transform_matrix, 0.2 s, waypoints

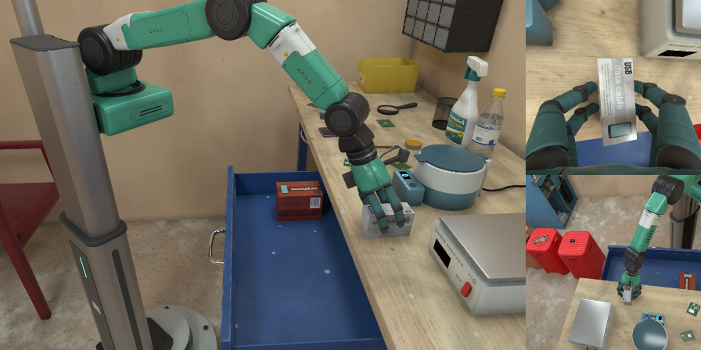R 252 -706 916, 14 -41 -90, -69 -69 21, 46, tips 18 -31 146, 18 31 146, -18 29 146, -18 -32 146. Camera -425 -947 1410, 65 58 -50, 66 -75 0
matrix: 0.708 -0.692 0.140 0.252 -0.593 -0.691 -0.414 -0.706 0.383 0.210 -0.900 0.916; gripper: 0.046; thumb: 0.018 -0.031 0.146; index: 0.018 0.031 0.146; middle: -0.018 0.029 0.146; ring: -0.018 -0.032 0.146

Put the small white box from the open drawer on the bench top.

matrix: 0.708 -0.692 0.140 0.252 -0.593 -0.690 -0.414 -0.706 0.384 0.210 -0.899 0.916; gripper: 0.048; index: 0.018 0.032 0.146; middle: -0.018 0.032 0.146; ring: -0.018 -0.033 0.146
